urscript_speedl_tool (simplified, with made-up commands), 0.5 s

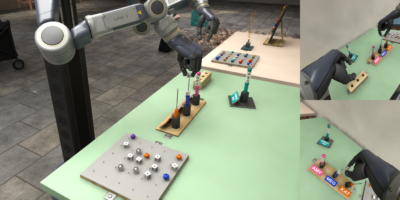R 134 320 805, 5 99 13, 94 0 -35, 3, tips 15 33 125, 16 59 126, 7 44 72, -10 40 64, -22 39 57. L 241 282 1130, -21 91 -36, -63 15 76, 18, tips 15 -23 124, 15 -71 126, 6 -43 74, -10 -40 66, -21 -39 59. Base. Camera 487, 0 47 88, 100 0 0

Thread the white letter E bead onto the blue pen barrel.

right: speedl(in_tool([0.021, -0.004, 0.017, -0.01, 0.00, 0.06]), a=5)
right: rq_move(255)
right: set_thumb([0.000, 0.000, 0.000])
right: set_index([0.000, 0.000, 0.000])
right: set_middle([0.000, 0.000, 0.000])
right: set_ring([0.000, 0.000, 0.000])
right: set_little([0.000, 0.000, 0.000])
left: speedl(in_tool([0.001, 0.000, 0.000, 0.00, 0.00, 0.00]), a=5)
left: rq_move(207)
left: set_thumb([0.000, 0.000, 0.000])
left: set_index([0.000, 0.000, 0.000])
left: set_middle([0.000, 0.000, 0.000])
left: set_ring([0.000, 0.000, 0.000])
left: set_little([0.000, 0.000, 0.000])
set_base([0.000, 0.000, 0.000])
